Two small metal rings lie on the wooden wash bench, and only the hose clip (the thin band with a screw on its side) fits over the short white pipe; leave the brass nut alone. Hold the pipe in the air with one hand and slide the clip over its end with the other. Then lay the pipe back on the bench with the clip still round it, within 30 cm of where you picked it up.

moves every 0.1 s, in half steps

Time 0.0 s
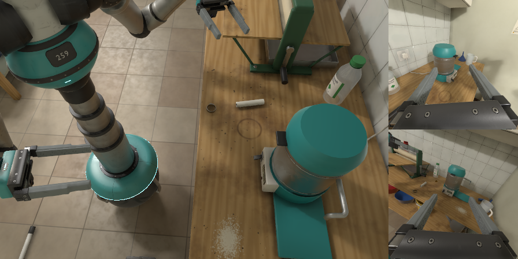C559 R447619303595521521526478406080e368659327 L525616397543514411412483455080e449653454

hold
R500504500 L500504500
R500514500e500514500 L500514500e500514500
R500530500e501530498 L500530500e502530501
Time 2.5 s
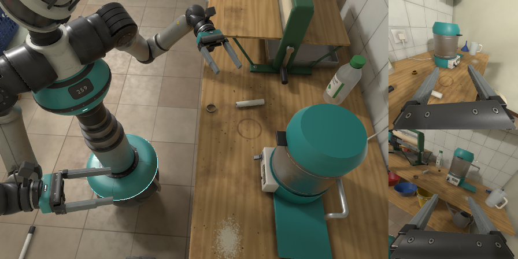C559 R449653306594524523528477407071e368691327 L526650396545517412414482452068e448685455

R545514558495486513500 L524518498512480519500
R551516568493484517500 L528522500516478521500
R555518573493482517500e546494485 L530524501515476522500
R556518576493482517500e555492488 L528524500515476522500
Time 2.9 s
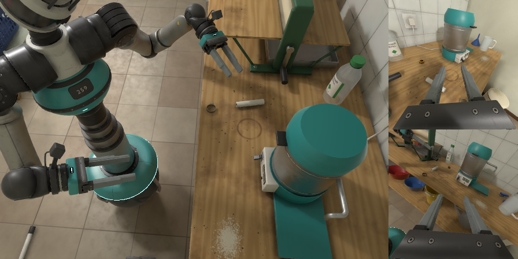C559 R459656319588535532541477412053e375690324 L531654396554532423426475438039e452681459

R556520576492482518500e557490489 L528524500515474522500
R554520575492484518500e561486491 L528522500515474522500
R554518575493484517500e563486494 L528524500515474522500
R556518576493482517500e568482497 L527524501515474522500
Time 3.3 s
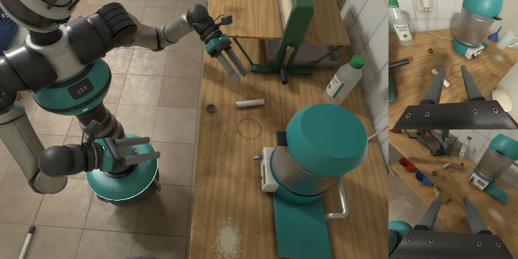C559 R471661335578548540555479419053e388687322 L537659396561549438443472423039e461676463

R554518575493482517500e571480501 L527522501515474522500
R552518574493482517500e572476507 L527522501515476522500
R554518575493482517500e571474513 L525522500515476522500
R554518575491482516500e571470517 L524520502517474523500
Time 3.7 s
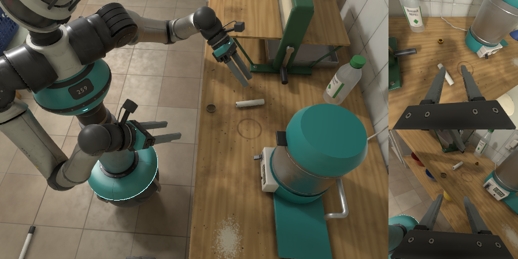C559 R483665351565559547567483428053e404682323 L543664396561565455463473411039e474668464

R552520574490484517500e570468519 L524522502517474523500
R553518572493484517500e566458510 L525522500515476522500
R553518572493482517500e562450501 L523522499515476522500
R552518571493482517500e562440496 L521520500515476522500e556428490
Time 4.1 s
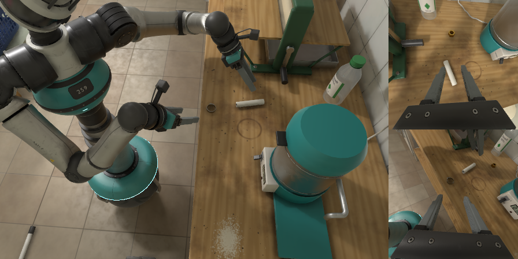C559 R495669367550570551578489438053e418673326 L548668396555580475485479403039e487656462

R551520573493482517500e564434502 L521520500515476522500e553418488
R551520573493482517500e562424508 L521518500515476522500
R551518568493484517500e563416515 L521518500514476520500
R542514556495488513500e551426520 L517514503512480516500
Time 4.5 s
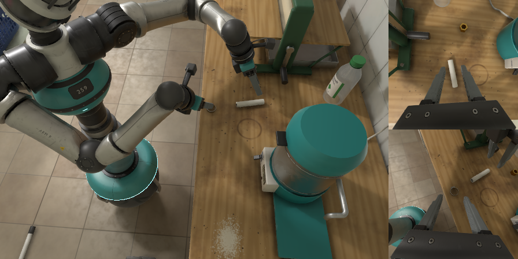C559 R506673382534578552586496449053e432657328 L553673396544589493506490401039e498636459

R532510541497490510500e537444524 L512510502508484514500
R520504525500494504500e522466517 L507504499504490509500
R511502513499496502500e511480509 L504504500502496504500
Re504490500
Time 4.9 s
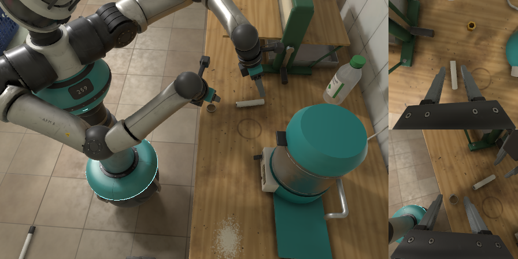C559 R511675388527581552589500454053e438648332 L555674396538592501515495401039e501620456

R501500503 L500500500500500500500
hold
hold
R503514502499500502500e501494498 L503516499500502504500
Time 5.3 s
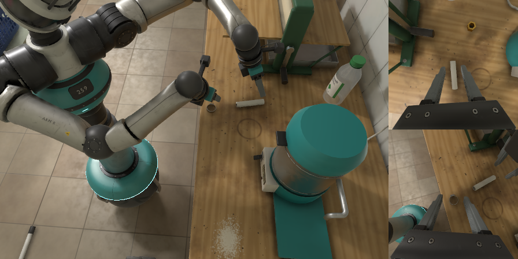C559 R511675389527581552589500454053e438648332 L555674396538592501515495401039e501619456

R505530503496500502500e503490499 L507532499499502506500
R509546505494500503500 L511546501498500508500
R509554508494500503500 L509552500498502508500
R508554507494500503500e504502514 L507552499499502506500
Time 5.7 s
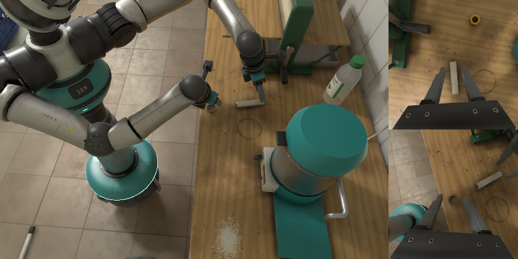C559 R513684390525583549589500454053e439647334 L557683396533594499514495401039e502616454

R503546502e502500504 L504546500
R502534501e500502500 L502534501
R500524500e498506499 L500522500500500500500
R500512500e499506502 L500512500
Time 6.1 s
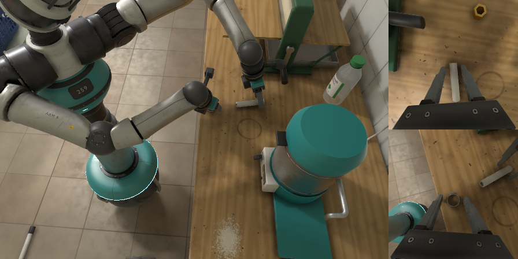C559 R514692391524584548589500454053e439648334 L557691396531595499514495401039e504615451

L501506498
R500502500
L500500500
hold
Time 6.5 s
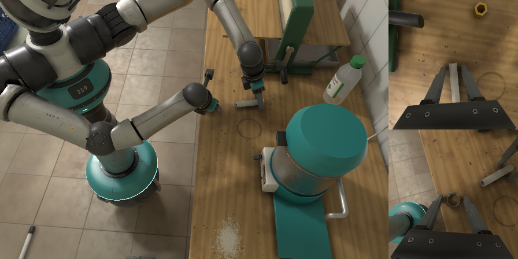C559 R514692390525584548589500454053e439649334 L557692396531595499514495401039e504614451

R500500500500500500460 L500500500500500500461
R500498500500500500460
R500498500500500500460 L500500500
R500500500500500500460
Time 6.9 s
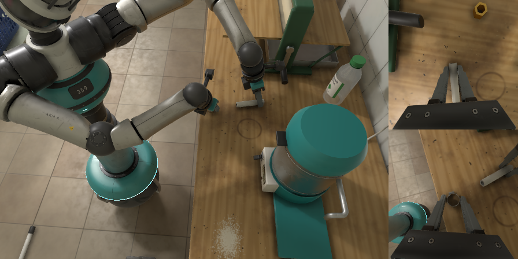C559 R514692390525584548589500454033e439648334 L557692396531595499514495401019e504614451

hold
hold
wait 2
R500490500 L500496500
R500478500499500497500 L500492500
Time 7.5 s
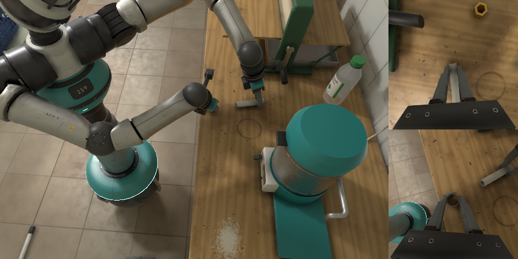C559 R514692390525584548589500454032e439648334 L557692396531595499514495401019e504615451

R502464504501500489500 L500486500
R504456505503500483500 L500482500
R505450503503498474500 L498478499499500502500
R506450506504498468500 L496474500500500504500
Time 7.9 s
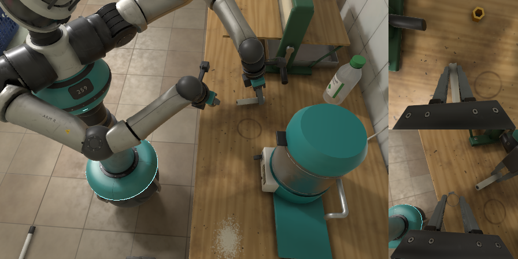C559 R514683391535580549588490454032e437647329 L557688396531595499514494401019e503615452

R505450507505498466500 L495470501501500507500
R501450510506498465500 L496468502500500509500
R496452511506498465500 L494468503499500511500
R490452513505498464500 L492466502499500511500
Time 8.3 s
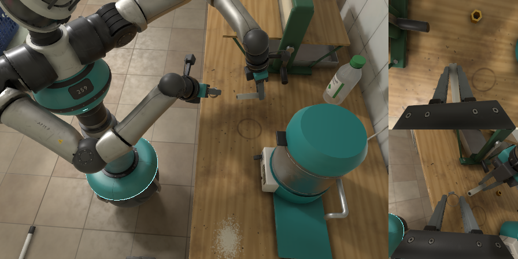C559 R515673392551569551584471454032e433650322 L556682396526597498514495401019e503614453

R488452514505498464500 L491466504499500511500
R486454513505498464500 L491466504499500511500
R483454513506498465500 L487470506499500511500
R483452513506498465500 L483472509499500511500
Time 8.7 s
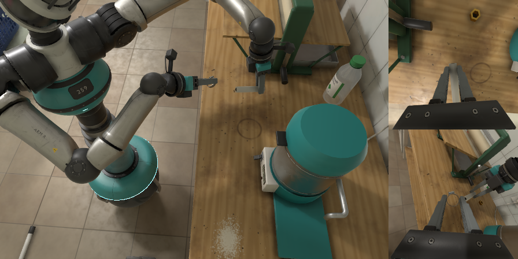C559 R511662395569549554573449454032e427655318 L554674397518598497514495401019e502612453

R483452513505498464500 L480474511499500513500
R485454514505498464500 L480474511500500512500
R495462513506498465500 L478474510499500511500
R507472511506498465500 L477474512499500511500
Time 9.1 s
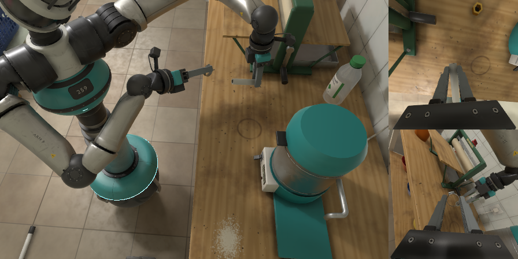C559 R508653398578527556557433453032e423662318 L549668400510599496515495401019e501614455

R520486509505498464500 L479474513500500512500
R530496508504498465500e481548533 L480474511500498512500
R530500508503498470500e485546538 L482478511500498509500
R524500507504500477500e490534534 L486486508499500506500
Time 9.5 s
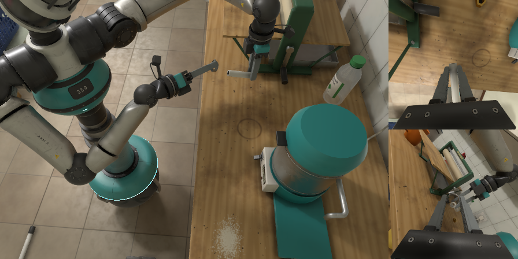C559 R514651400581506558540423451032e419671324 L545663402502600496516495401019e501615456

R515502502501500487500e493522524 L493492505500500504500
R509502500501500494500 L496494502
L499496502499500502500
hold
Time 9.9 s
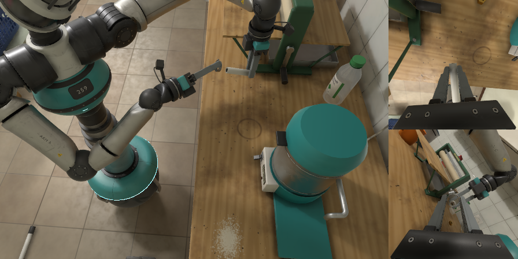C559 R516652400582500558535421450032e418674327 L544662403500600495516496401019e501615456

hold
hold
R505502499
R509506496e501500503
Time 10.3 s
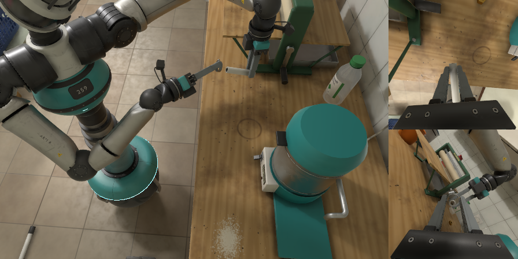C559 R517652400582500557535421450032e418674327 L544662403500600495516495401019e501616456

R516510496e503500506
R523512497e508498507
R528512500e515490506
R530514503498500499500e518486505
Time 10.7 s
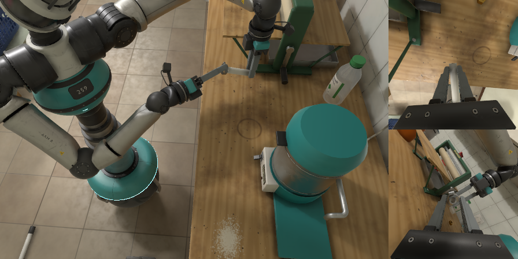C559 R522654399582499557535421450032e420673328 L544662403500600495516495401019e501616456

R532514504e521484507
R534514505e523482508
R534514505e522480510
R532514504e522480510
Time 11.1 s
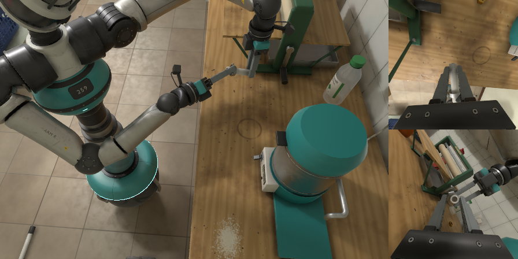C559 R529657400582499557534420450032e425669330 L544662403500600495516495401019e501615456

R523512504e517486507
R512506502e510492503
R504502500e503496502
Re500498500
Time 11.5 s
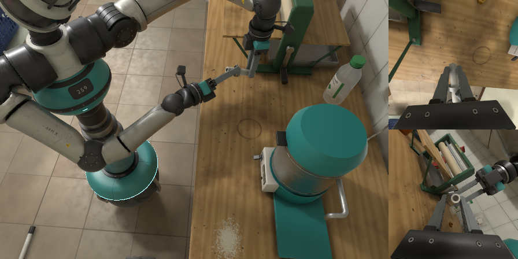C559 R532658400582499557534420450032e427667331 L544662403500600495516495401019e501615456

hold
hold
R500500500500500500517
hold
hold
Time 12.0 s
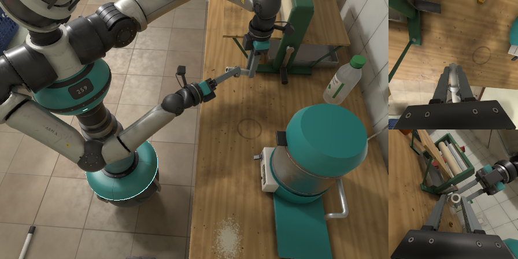C559 R532658400582499557534420450038e427667331 L544662403500600495516495401019e501616456

hold
hold
hold
R492498498500500500523
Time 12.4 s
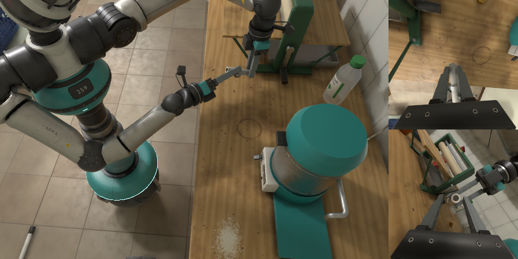C559 R532658401582499557534420450049e427667331 L544662403500600495516495401019e501615456

R479492497
R461486492 L500502500
R447478488 L501504498501500498500
R435476484 L508516493501500494500e501504498
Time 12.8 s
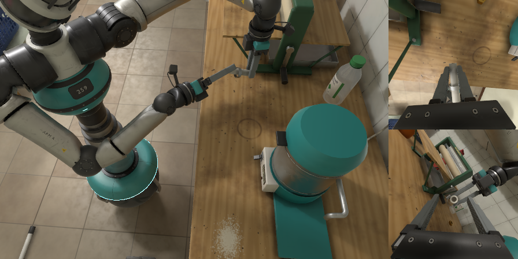C559 R524656399582500557534420450072e422672328 L544662403500600495516495401019e501616456

R431470479 L521538487504500489500e503500495
R433468476502500501500 L533558482506502481500
R435466472 L543572476507502476500
R447474477 L543576476506500473500
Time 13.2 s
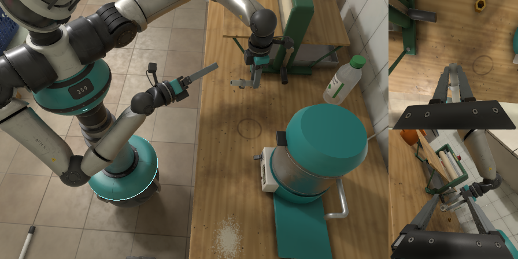C559 R509649394582500557534420450072e413676323 L551673399512599499515497401019e502613453

R465482485 L539574481507500472500
R481490494 L530564487507502476500
R492496498 L518550492504502481500
L509536496502500488500
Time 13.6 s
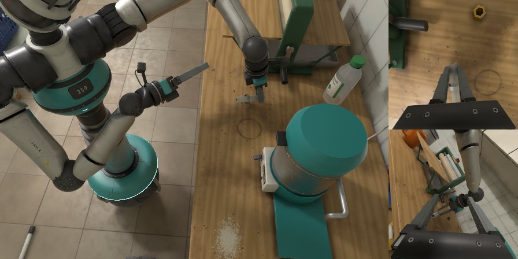C559 R504647392582500557535420450072e409677320 L557687396528596504514500401019e504610448

L503526499501500494500
R500500500 L502516501
L502508501
hold
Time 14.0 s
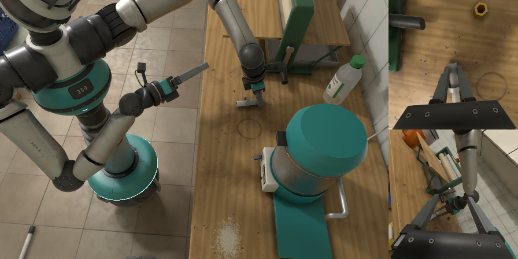C559 R504646392582500557535420450072e409677320 L557691396531595504514500401019e505611447

hold
hold
L500500500500500500517
hold
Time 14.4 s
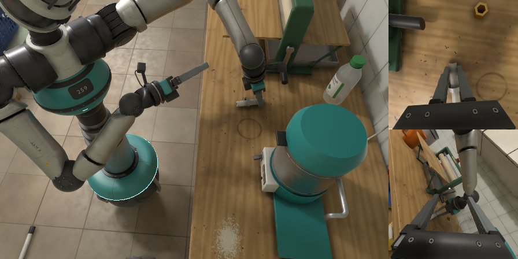C559 R504646392582500557535420450072e409677320 L557691396531595504514500401022e505611447

hold
hold
L498494499500500500516
L498484499
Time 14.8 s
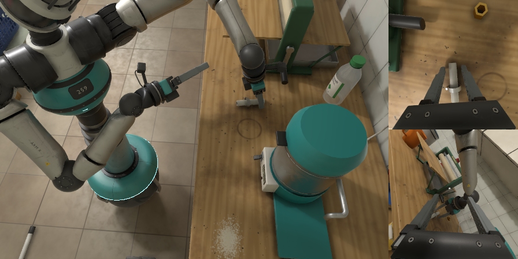C559 R504647392582500557535420450072e409677320 L557691396531595504514500401044e505610447

L496466500
L496446500
L492428498e490498517
L488414498
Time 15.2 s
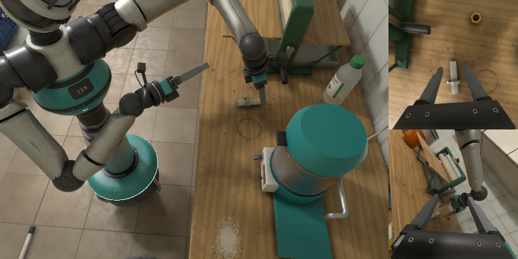C559 R504647392582500558535420450072e410677320 L556680396531595504514500401052e503610450

L485416498
L488430498
L492452498
L496472500
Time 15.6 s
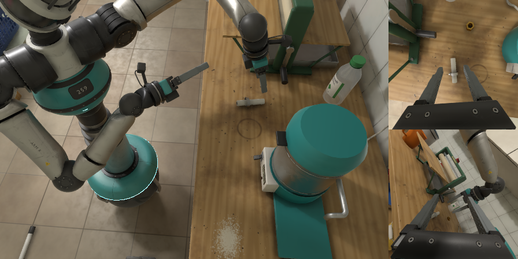C559 R504646392582500558534420450072e410677320 L554665395531595504514500401052e502607452

L497486501
hold
hold
hold
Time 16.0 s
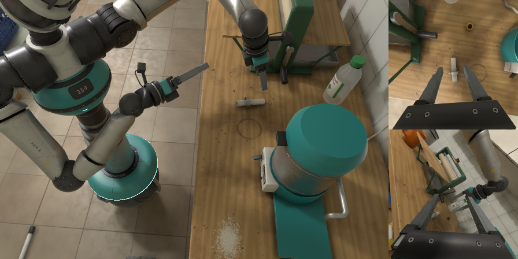C559 R504647392582500557534420450072e410677320 L553663395531595504514500401052e501606452

hold
hold
hold
hold
